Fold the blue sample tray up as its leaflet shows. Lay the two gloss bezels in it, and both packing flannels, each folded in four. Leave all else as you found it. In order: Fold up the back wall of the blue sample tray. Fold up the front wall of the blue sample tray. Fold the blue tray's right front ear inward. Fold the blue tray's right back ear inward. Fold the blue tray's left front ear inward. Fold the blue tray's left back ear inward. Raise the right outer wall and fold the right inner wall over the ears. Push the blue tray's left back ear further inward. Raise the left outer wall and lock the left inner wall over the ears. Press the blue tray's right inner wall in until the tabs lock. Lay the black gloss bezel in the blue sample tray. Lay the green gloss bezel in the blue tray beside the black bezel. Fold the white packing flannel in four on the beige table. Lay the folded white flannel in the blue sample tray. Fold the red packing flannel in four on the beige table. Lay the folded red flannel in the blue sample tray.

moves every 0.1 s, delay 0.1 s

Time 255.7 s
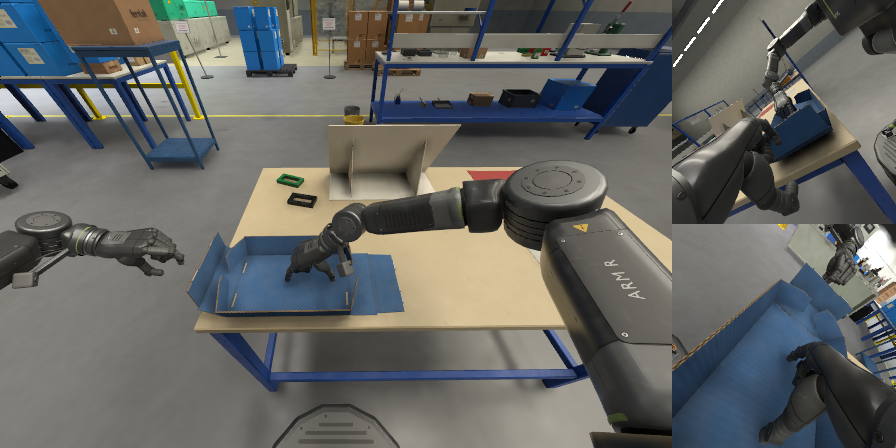C544 R482631330499600501400499497073t515486621i515605623m506544574r490540566l479539559e572551309 L402614325547588505413547490037t515489613i515417614m506456574r490459566l479461559e368568251 E500539

Lt500517509i504485509m498469544r498485544l500497531
Lt496518505i505485504m500446540r497448552l496470546
Lt499512501i502497502m502448523r498434535l491441534
Li501498500m499467505r500457511l493442509
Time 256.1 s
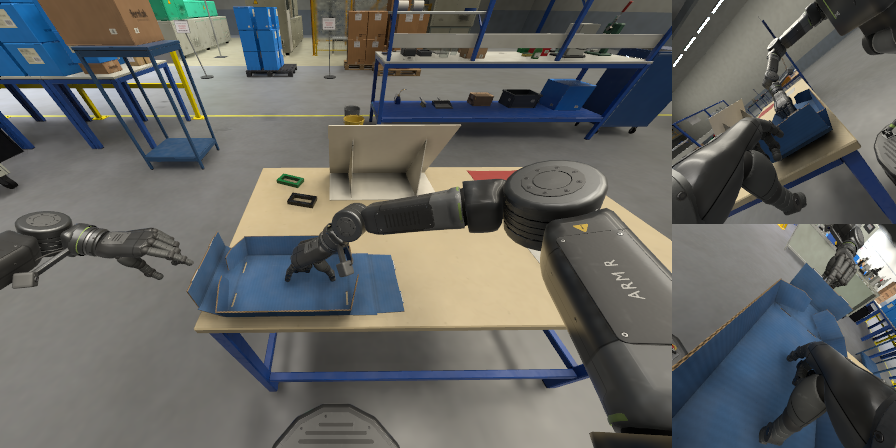C544 R482631330499600501400499497073t515486621i515605623m506544574r490540566l479539559e572551309 L402614325547588505413547490078t515507623i520398624m506429620r488444612l478456594e368568251 E500539

Ri501486504 Li501498500m499485500r500482499l498470496
Lr500491498l500487494
hold
Lt500498501i500501501m499500500r500499499l500498499
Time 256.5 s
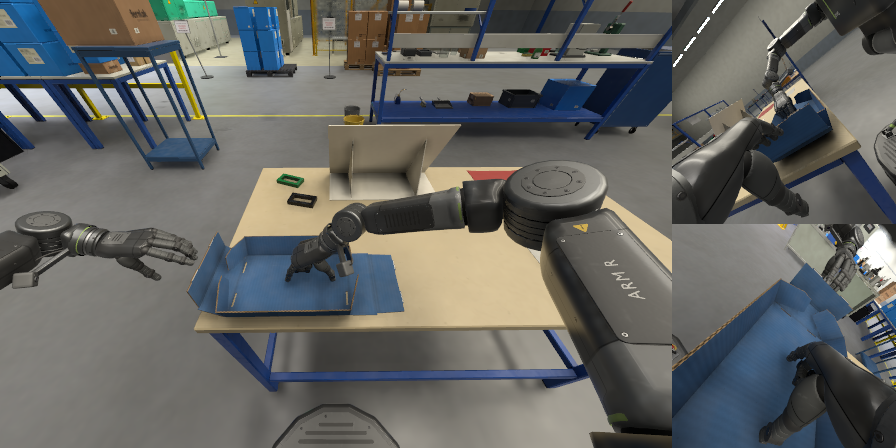C544 R482631330500600501400500497073t515486621i515605624m506544574r490540566l479539559e572551309 L402614325547588505413547490096t515512623i521395624m505394626r488397622l472400605e368568251 E500539

L501499501500501500500t500488502i500505501m499506500r500507500l500508504
L502499501t500483502i500511501m500512500r500512500l501509505
L503499502500502500500t500487500i500513500m500511500r500512500l501510504
L503500502500502500500t500491500i500510500m500511500r500512500l500509503
